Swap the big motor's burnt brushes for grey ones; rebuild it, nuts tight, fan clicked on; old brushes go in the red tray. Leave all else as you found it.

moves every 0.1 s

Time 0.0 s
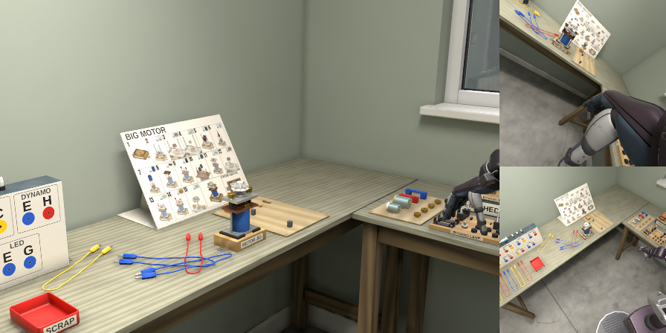C515 R615609538500600500450500587081t513490603i518589604m503590605r489590602l476588586e690571493

R499500499
R499499499
R499496499e501496499
R500491499e501492499
R500487499e501488499
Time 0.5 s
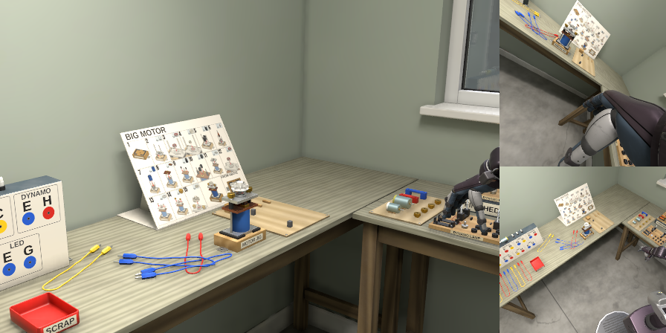C515 R615607538500600500450500587081t513490603i518589604m503590605r489590602l476588586e690570493

R499484499e501485500
R499481500e500481500
R499478499e501477500
R499474499e501476499
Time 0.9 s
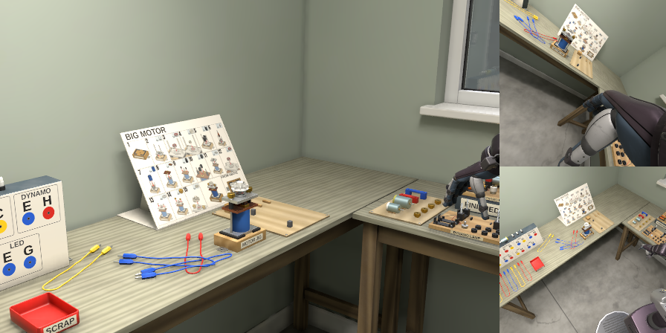C515 R615599538500600500450500587081t513490603i518589604m503590605r489590602l476588586e690562493

R499472499e500477500
R500474499e500478500
R500476499e501477499
R499476499e501477499
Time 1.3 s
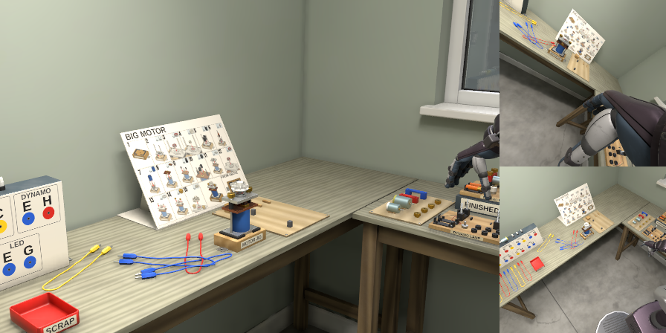C515 R615588538500600500450500587081t513490603i518589604m503590605r489590602l476588586e690552493

R499478499e500479500
R499478499e500479500
R499478499e501477499
R499476499e501477499
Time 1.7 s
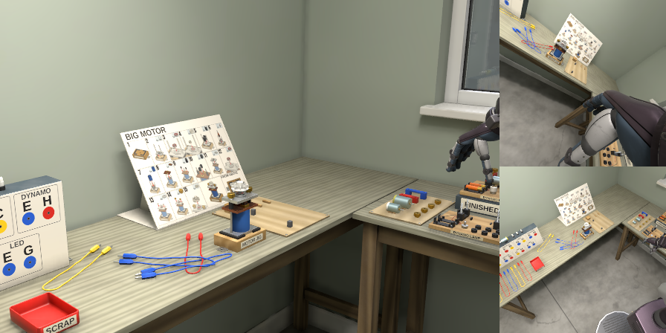C515 R615579538500600500450500587081t513490603i518589604m503590605r489590602l476588586e690543493

R499479499e501479499
R499480499e501481500
R499478500e501479500
R499476499e501477499
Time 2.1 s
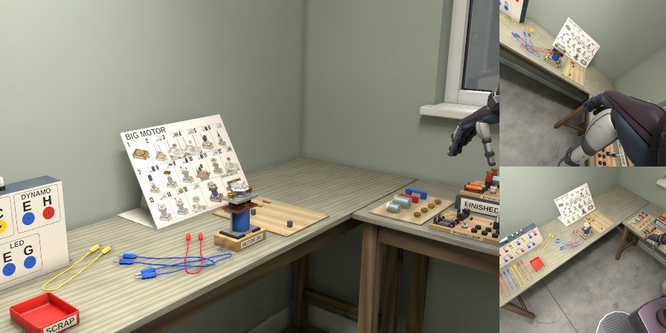C515 R615570538500600500450500587081t513490603i518589604m503590605r489590602l476588586e690534493

R499479499e501479499
R499482499e500482500
R499480499e501481499
R500482499e501482499
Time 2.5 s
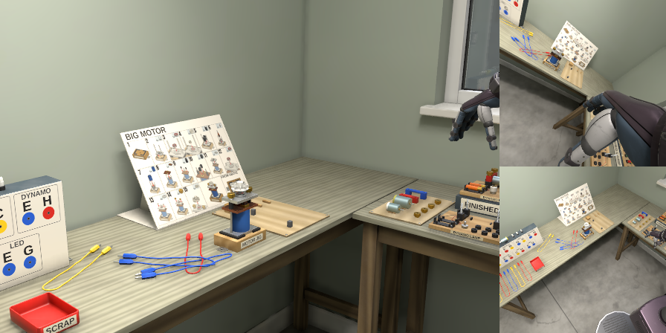C515 R615563538500600500450500587081t513490603i518589604m503590605r489590602l476588586e690526493

R499482499e500483500
R499481499e501481500
R499476499e501478499
R499478499e501479499
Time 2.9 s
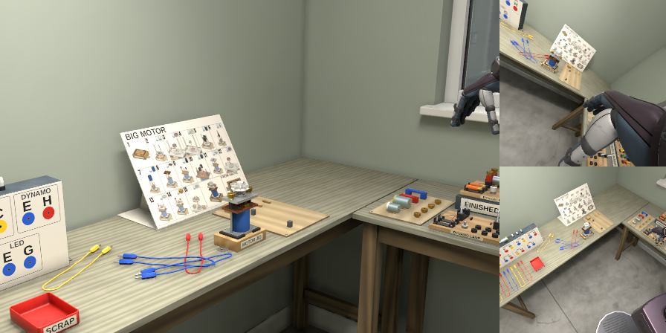C515 R615555538500600500450500587081t513490603i518589604m503590605r489590602l476588586e690518493

R499481499e500482500
R499482499e501481499
R500482499e501481499
R500480499e501481499
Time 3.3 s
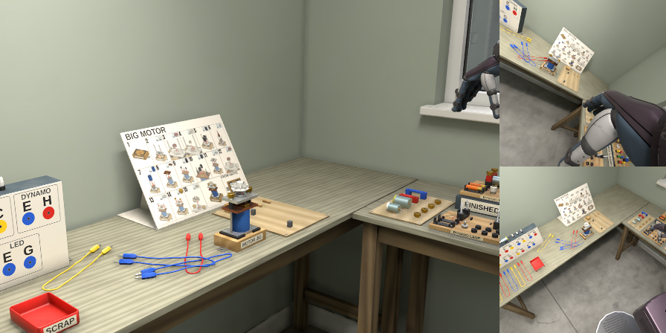C515 R615546538500600500450500587081t513490603i518589604m503590605r489590602l476588586e690510493

R499477499e501480500
R499477499e500478500
R499476499e501476499
R499477499e501477499
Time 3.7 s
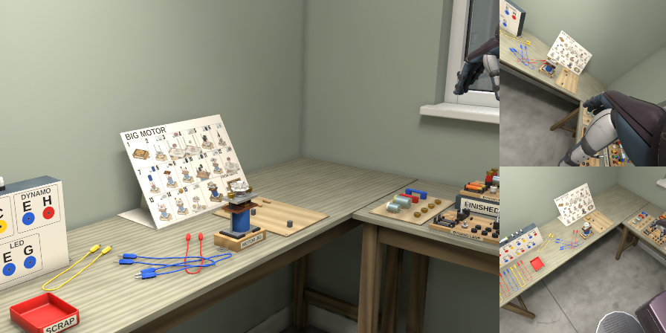C515 R615537538500600500450500587081t513490603i518589604m503590605r489590602l476588586e690501493

R499478499e501479499
R499480499e501480499
R499481499e500482500
R499482499e501482499
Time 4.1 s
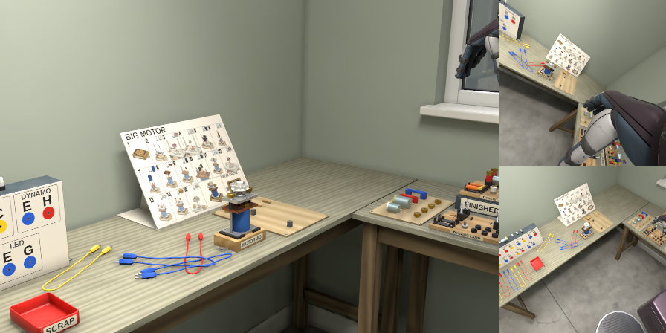C515 R615528538500600500450500587081t513490603i518589604m503590605r489590602l476588586e690492493

R499486499e501483499
R499489499e501485499
R499493499e501490499
Re500497500
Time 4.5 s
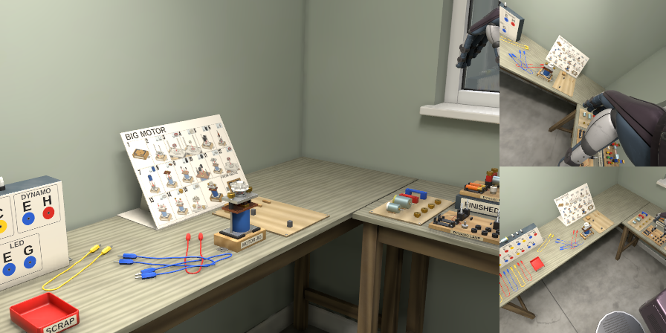C515 R615524538500600500450500587081t513490603i518589604m503590605r489590602l476588586e690486493

hold
hold
hold
hold
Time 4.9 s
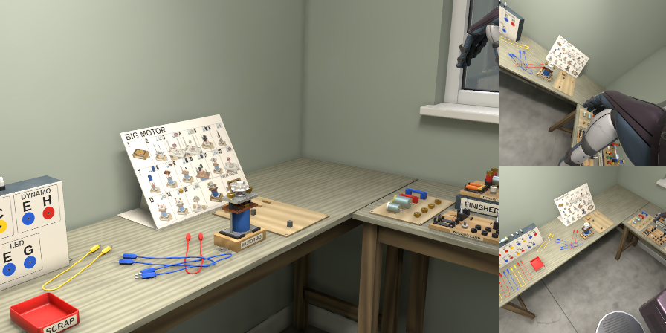C515 R615524538500600500450500587081t513490603i518589604m503590605r489590602l476588586e690486493

B502498503
B507495509
B515490517
B523485525
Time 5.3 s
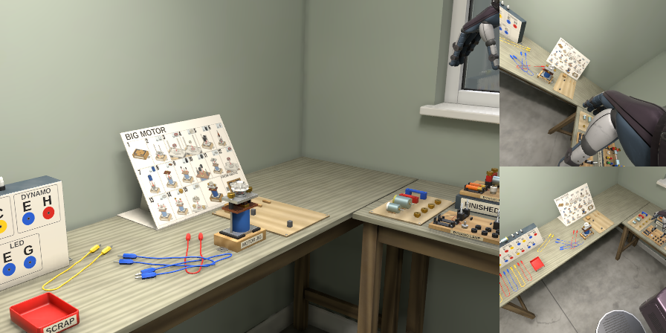C515 R611523542500600500447500585081t513490603i518589604m503590605r489590602l476588586e688486498

B529480532
B535476539
B541473546
B547469553
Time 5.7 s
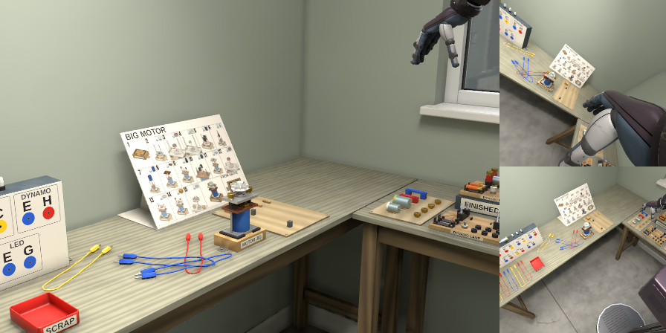C515 R595523560500600500437500578081t513490603i518589604m503590605r489590602l476588586e677486523

B551467558
B555465561
B558464564
B560462567
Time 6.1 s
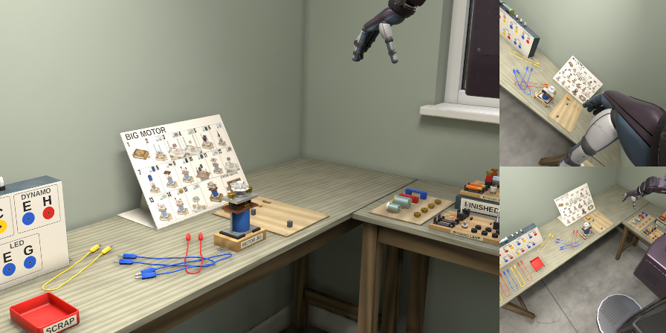C515 R567524583500600500424500565081t513490603i518589604m503590605r489590602l476588586e655486561

B561462568
B563461570
B561461568
R498500499 B559462566
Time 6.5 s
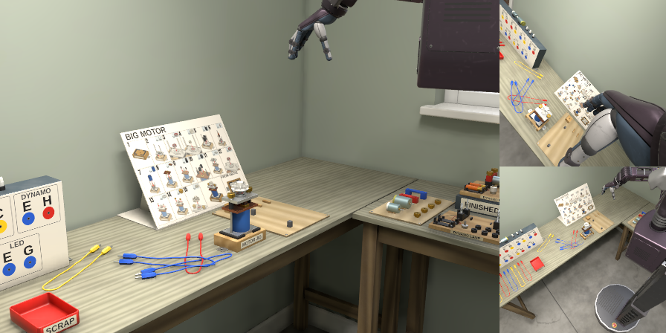C515 R531524601500600500413500549081t513490603i518589604m503590605r489590602l476588586e622486597

B558463564
B554466560
B550468556
B545471550
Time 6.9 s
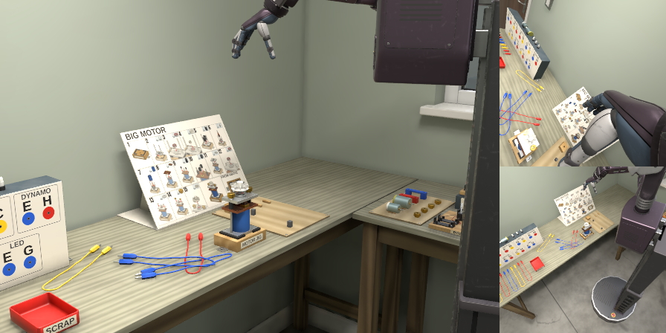C515 R497524611500600500406500533081t513490603i518589604m503590605r489590602l476588586e587486623

B539475544
B532478537
B527482531
B520486522
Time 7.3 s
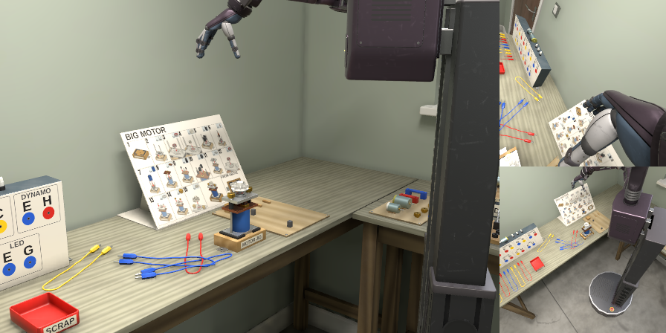C515 R477524614500600500403500523081t513490603i518589604m503590605r489590602l476588586e563486636

B513491514
B505496507
hold
hold
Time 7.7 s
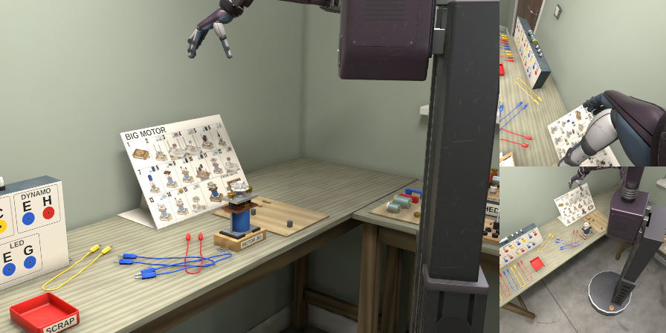C515 R474524614500600500402500521081t513490603i518589604m503590605r489590602l476588586e557486639

hold
hold
hold
hold
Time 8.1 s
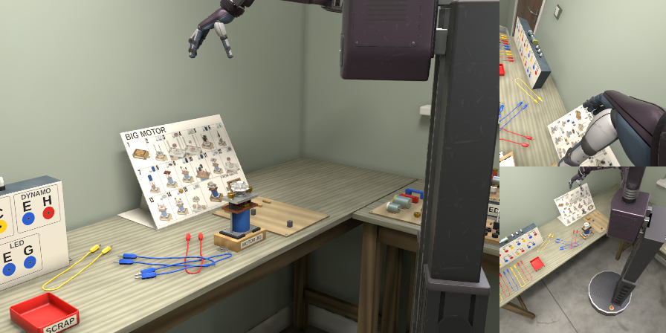C515 R474524614500600500402500521081t513490603i518589604m503590605r489590602l476588586e557486639

hold
hold
hold
hold
hold
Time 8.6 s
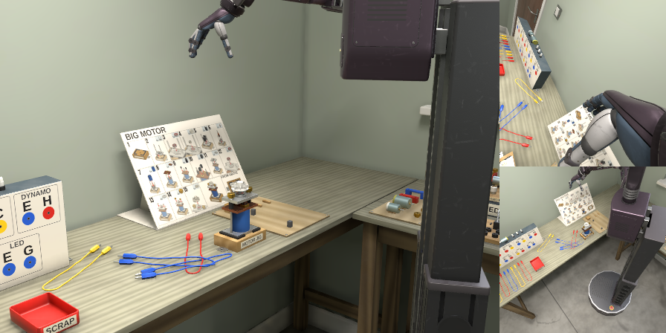C515 R474524614500600500402500521081t513490603i518589604m503590605r489590602l476588586e557486639

Ri499500500m500490501r500495501l500499500
Ri497500500m500463490r500472498l501485506
Ri496500500m501451469r501448478l504459500
Ri496500500m502464462r502455460l506448478
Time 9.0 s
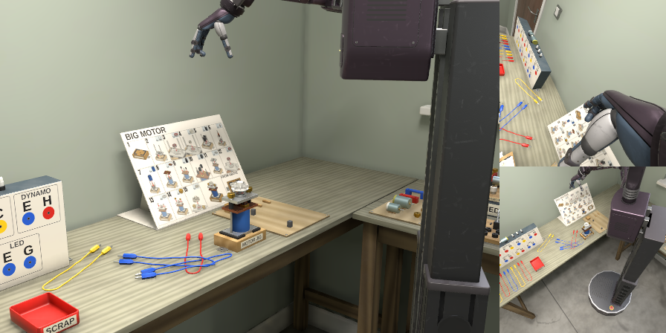C515 R474524614500600500402500521068t513490603i515589604m504552593r491557598l478568592e557486639

Rm501485472r500477459l504465462
Rr501495476l502488468
Rm500498494l500500485
Rm500500496r501499497l500500495
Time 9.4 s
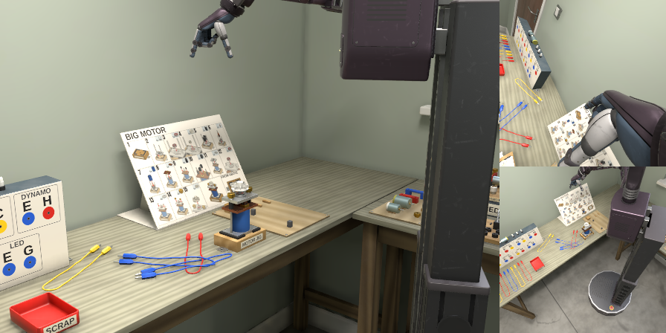C515 R474524614500600500402500521061t513489603i513589604m505536565r491534557l482533553e557486639

R502504498503500503500t500510501i500485501r500500498l500500497
R505512497508500508500t500512501i500484501r500500499
R509524495512500511500t500514500i500486500
R512537493513500512500t500512500i500488500
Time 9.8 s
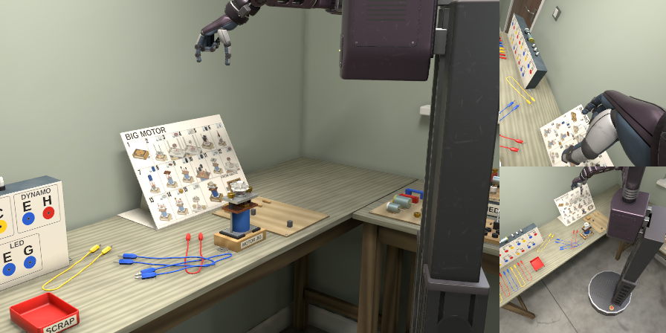C515 R475529614491599509403489521041t513502604i513573605m505537562r492534556l482533550e560489639

R514548493510500510500t500514500i500487500
R514553493507500508500t500514500i500489500
R514554494505496505500t500511500i500495500
R514554494503487503500t500501500i500497500
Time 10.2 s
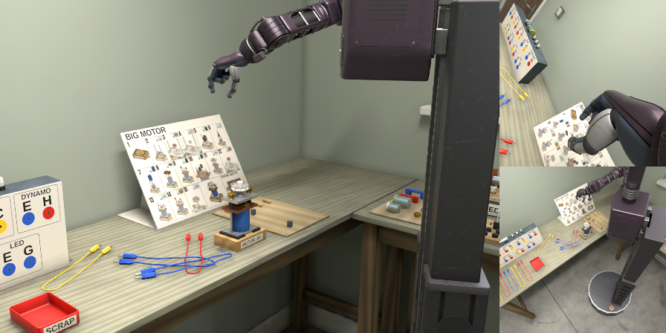C515 R480547612480596520405477519020t513516604i513561605m505537562r492534556l482533550e564495639

R513551495501478501500t501514497i502482496m500500498r500500498l500500498
R513547496500471500500t500503499i500496499m501500500r500501500l501500500
R512542497499467499500t501518495i502485495m500500499r500500499l501500499
R510537498499466497500t499495501i499509502m500500501r500500501l500500501
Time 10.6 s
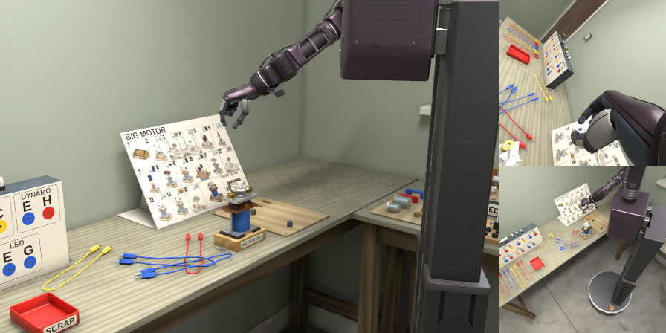C515 R486568610474596513404475487007t513525603i514551603m505537561r492534555l482533550e568497639

R508534497499465495500
R506531496499464495500
R504528497500465495500t500496501e466499499
R504525499501466495500
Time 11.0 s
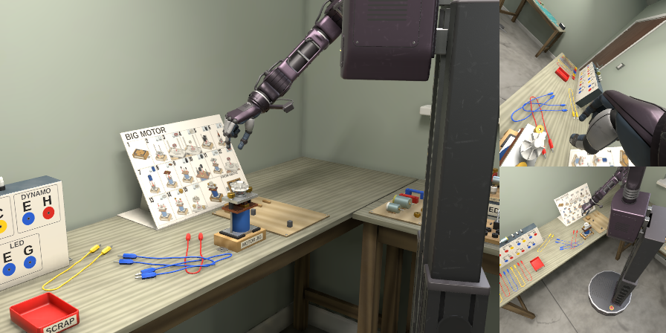C515 R489583609476597498424481437015t512520604i513558605m505537562r492534555l482533550e560498639

R507527497502466491500
R505524496503466491500e464511493
R503521496505469490500e467514491
R503517496507476489500e472511491
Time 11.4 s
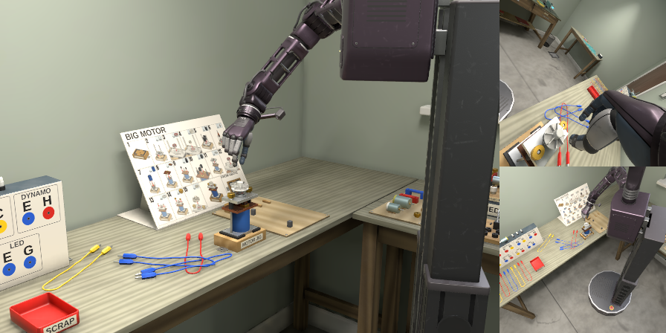C515 R492593608489599494456490411015t512520604i513559605m505537562r492534555l482533550e546502636

R502511497507484490500e478506492
hold
hold
hold
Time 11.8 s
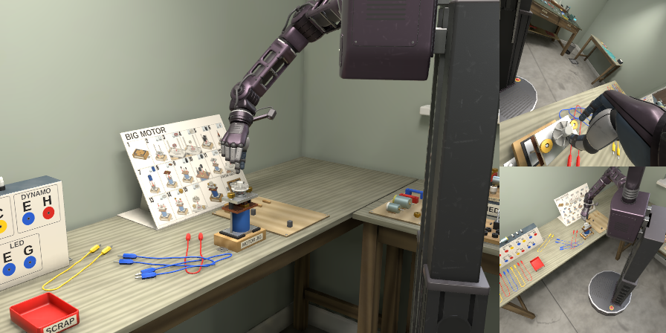C515 R492597608500600500473500404015t512520604i513559605m505537562r492534555l482533550e540503634

hold
hold
R500499497
hold
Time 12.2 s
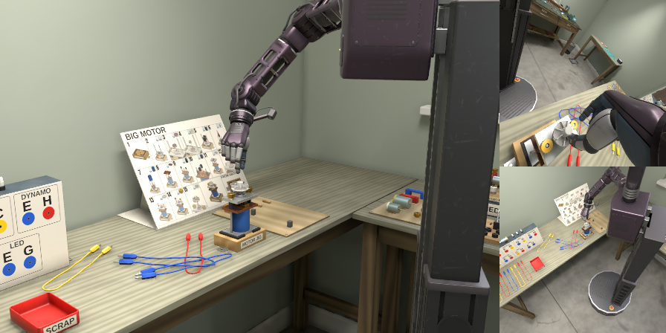C515 R492596608500600500473500404015t512520604i513559605m505537562r492534555l482533550e540503634

R500499497
hold
hold
hold
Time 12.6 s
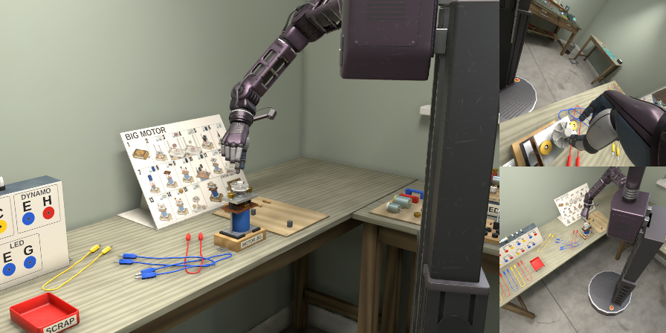C515 R492596607500600500473500404015t512520604i513559605m505537562r492534555l482533550e540503634

R501507499500501500500
R501513499500502500500
R501515498
R500514498
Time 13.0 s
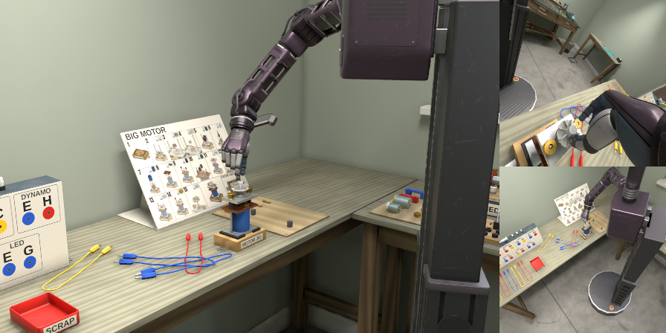C515 R493601607500600500471500404015t512520604i513559605m505537562r492534555l482533550e539506633

R500513498500501500500
R500511499t500505500i500495500
R500508499
R501506499t500505500i500495500
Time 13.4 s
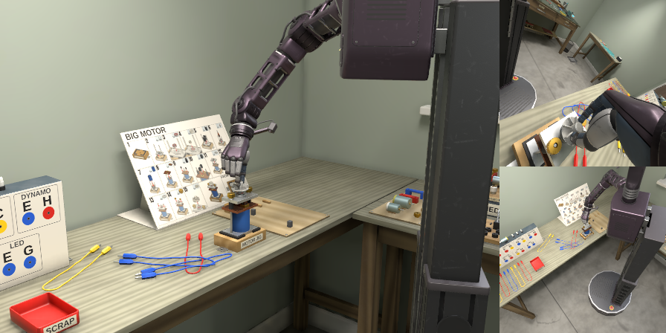C515 R492606607500600500470500405009t513524604i513555605m505537562r492534555l482533550e537510632

Rt500504500i500495500
Rt500504500i500495500
Rt500504500i501494500
Rt500505498i501494498
Rt502516494i503483493m500500498r500500498l501500498
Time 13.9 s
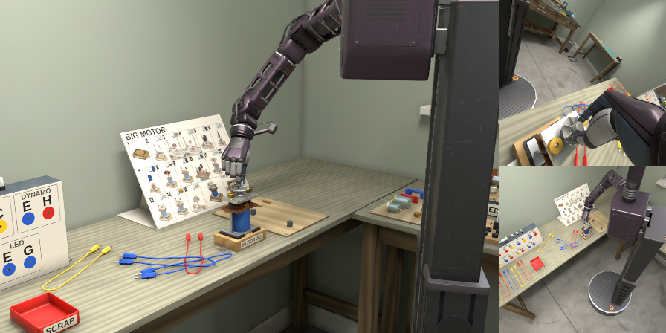C515 R493606607500600500470500405005t513526604i513551606m505537562r492534555l482533550e537510632

Rt503525489i505475488m500500497
Rt502517494i503483493r500500497l501500498
Rt501512496i502487495m500500497l501500498
Rr500500498
R500500500m500500497r500500498l500500498
Rt501513496r500500498l500500498
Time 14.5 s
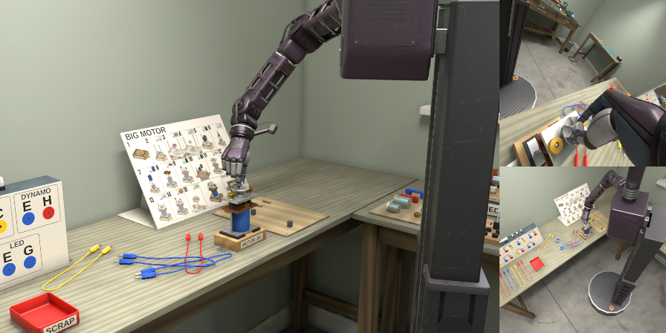C515 R493606607500600500470500405004t513527604i513551605m505537557r492534551l483533547e537511632

hold
Rm500500498r500500498l500500498
hold
hold
R500497499t501514496i502486495m500500498r500501499l500501499
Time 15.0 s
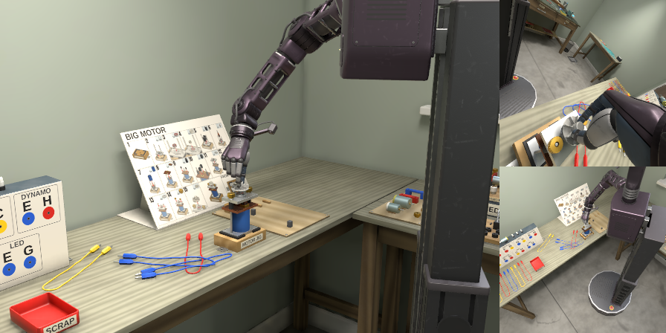C515 R493606607500600500470500405004t513527604i513551605m505537555r492534549l482533544e537511632

R500495499
R500494499t501516495i503484494m500501498
R501494499t502519493i504481492r499501499l500501499
R501493499t502521491i504478490
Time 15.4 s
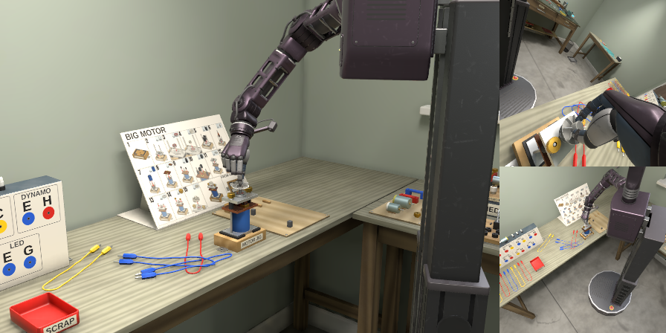C515 R492604607500600500470500405003t510529604i521549606m505538552r492535548l482534543e538509632

R501494499t503519492i499479490
Rt508519492i497479490r500501499l500501500
Rt509512496i498486494
Rt509513496i500486495
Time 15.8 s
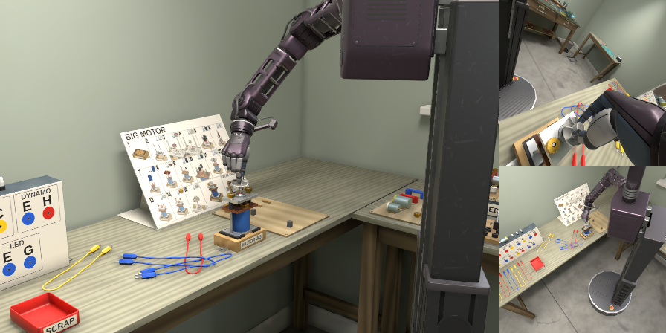C515 R493603607500600500470500405005t512527604i513550605m505538552r491536547l482535543e538508633

Ri502487495
Rt501515495
R501496499501502500500
R502491501501505500500
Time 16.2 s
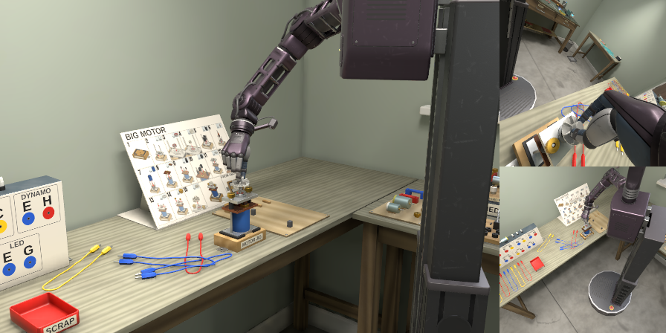C515 R493602607500600500468500405005t515527604i513550605m505538552r491536547l482535543e538508633

R505489504500512500500
R510491508500522500500
R513494512500530500500
R514497514500534501500
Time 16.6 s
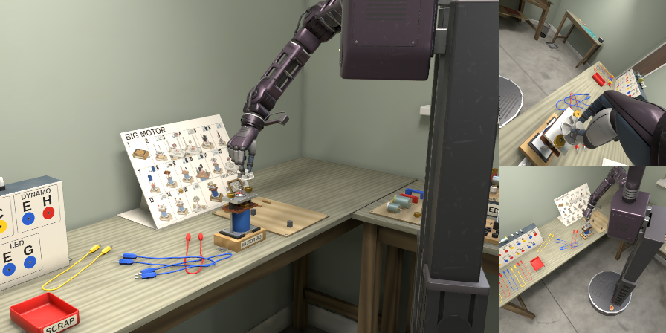C515 R496599612500600500439500421005t515527604i513550605m505538552r491536547l482535543e547504636

R514500514500534501500t499514495
R514501515500534500500
R514502515500534500500t500516495i503484494
R515504515500534500500t500515495
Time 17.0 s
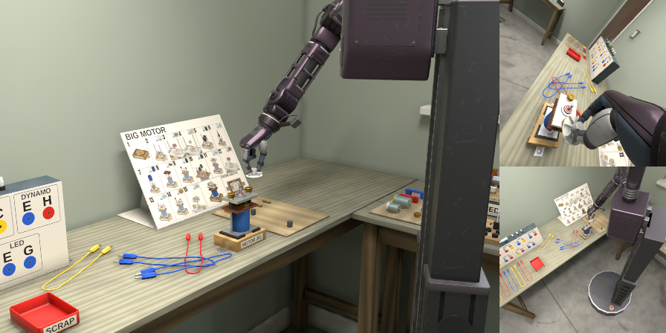C515 R502600617500600500411500454005t514528604i513551605m505538552r491536547l482535543e559502638

R515505515500534500500t500514496i502486495
R515506516500535500500t501515495i502484494
R515507516500534500500t501514495i502486494
R515508517501534500500
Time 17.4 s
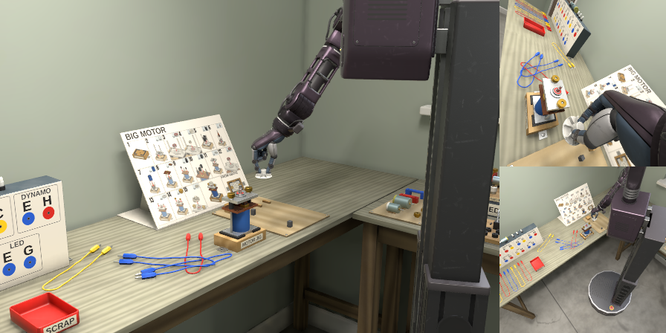C515 R509603625500600500400500508005t513527604i513550605m505538552r491536547l482535543e567504638

R515510517501534500500
R517513518500534500500
R518516520500534501500t502517494i503483494
R520519522501533500500t502515495i503485495
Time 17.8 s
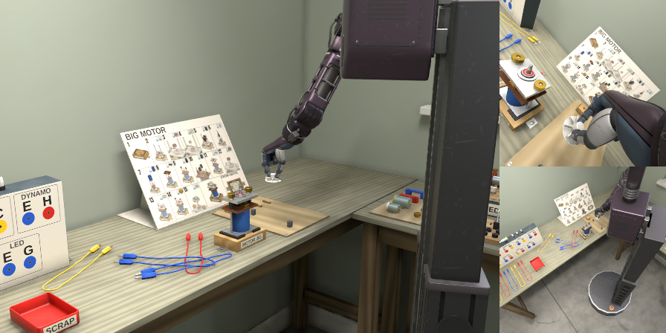C515 R516609634500600500415500553004t513528604i513551605m505538552r491536547l482535543e568507637

R521525523501530500500t502517494i503483494e491517496
R523533525500525500500t502520492i503480491e489520495
R520539524500517500500t503523490i504477489
R519545520t504526489i504474487
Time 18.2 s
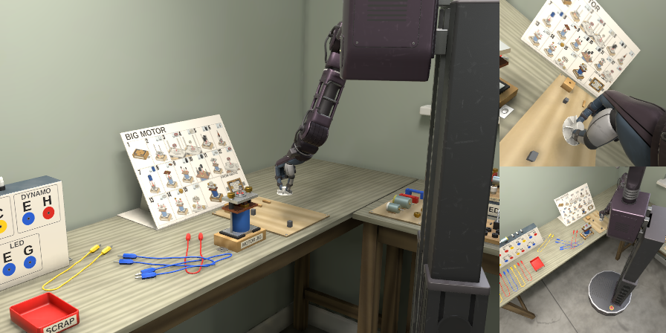C515 R525624644500600500436500577004t512528604i514550605m505538552r491536547l482535543e564516635

R514544514t505528487i504472485
R508540508t505530485i506471484
R503531503
R501522500
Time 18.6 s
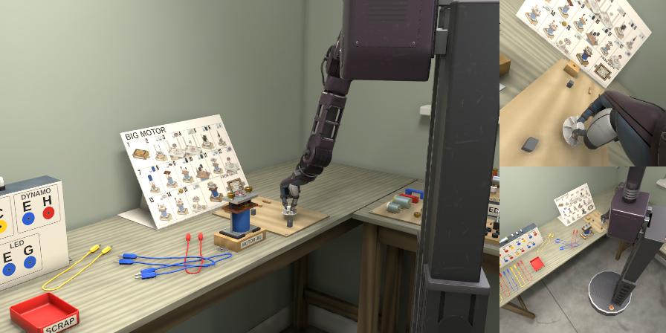C515 R529639647500600500436500577003t512528604i513550605m505538552r491536547l482535543e561530629

R500514499
R500509499t505526488i505474487e502511492
R500505499t504518493i503481492e504508495
R500502499t503513496i502486495
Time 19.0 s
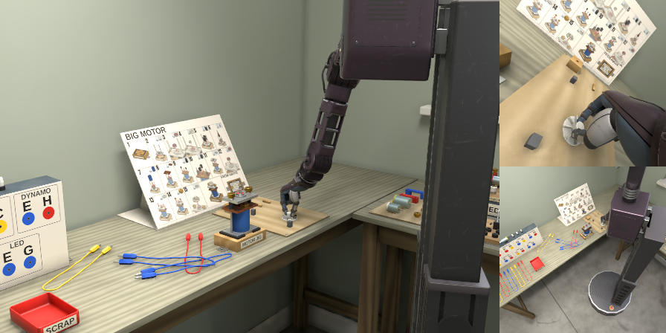C515 R529643647500600500436500577004t513528604i516550605m505538552r491536547l482535543e561534625

hold
hold
Rt503518493i502483493
Rt502511496i502490496
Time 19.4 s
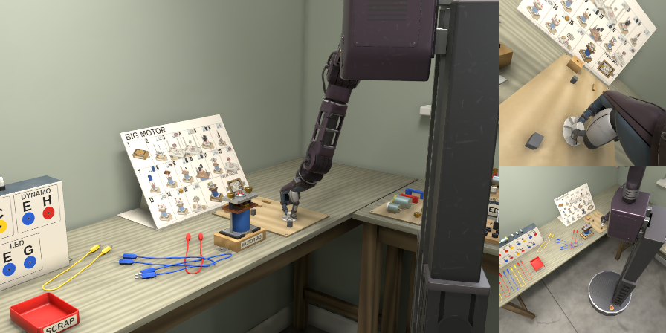C515 R529643647500600500436500577004t513527604i513550605m505538552r491536547l482535543e562535625

R500499499t501504499i501497499
R499498499t500499500i500501500
Rt500497500i500503500e504500500
R499496500t500495500i500504500
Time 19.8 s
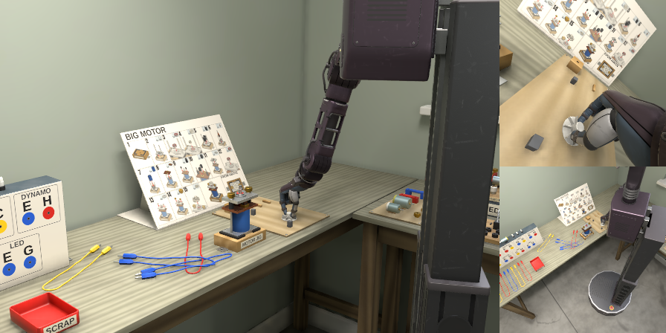C515 R528642647500600500436500577008t513525604i513553605m505538552r491536547l482535543e562535625

R501490499t500493500i500507500m500499504r500500503l501498502
R500482499t499495500i499505500m500499505r500499503l500499502
R498474497t500498500m500500505r500498506l500498504
R495466495m500500505r500500503l500499503
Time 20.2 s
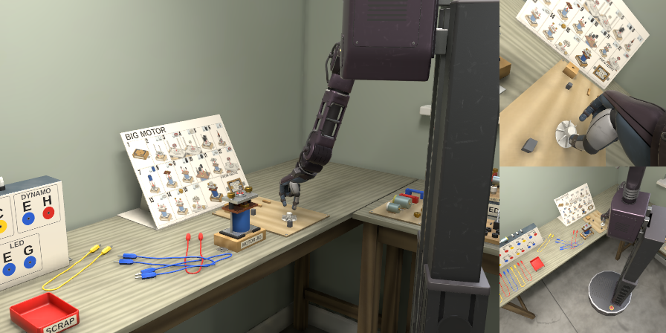C515 R528636647500600500436500577016t513520604i513559605m505537557r492534551l482534545e564529629

R490458488m500500502r500500503
R484454481500500500500m500500502l501500501
R478455474m500500502r500500502l501500501
R473459468l500500501
